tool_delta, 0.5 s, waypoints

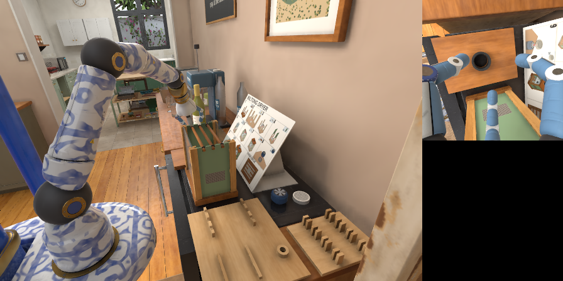R -106 365 924, 17 92 36, 93 -3 -38, 74, tips 0 -45 147, 38 22 146, -39 22 147. Base. Camera 539, -3 44 90, 100 6 0

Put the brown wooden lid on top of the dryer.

R490498572501505516501t500500500i500500500m500500500 B500500500
